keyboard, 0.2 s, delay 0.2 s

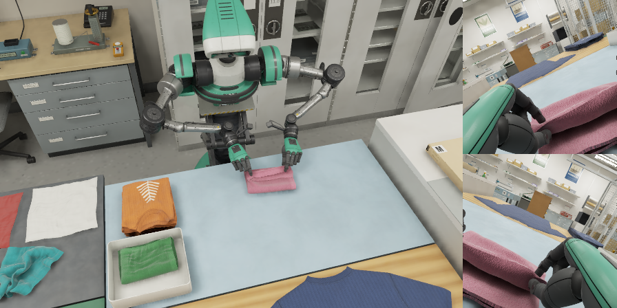R 72 1233 1099, 38 82 -43, 15 -52 -84, 0, tips 19 40 123, 16 60 125, 6 44 64, -10 42 57, -22 41 52. L 228 1233 1125, -19 82 -54, -16 51 84, 2, tips 16 -34 124, 16 -60 125, 6 -43 69, -10 -41 62, -22 -39 56. Base. Camera 2077, 0 71 70, 100 1 0

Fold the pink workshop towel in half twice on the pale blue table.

R> r1 w2 z16 thumb -1 -3 0 index -1 4 0 middle 0 0 2 ring 0 0 2 little 0 0 1 L> r1 w2 z11 thumb 0 2 0 index 0 -2 0 middle 0 0 1 ring 0 0 2 little 0 0 1
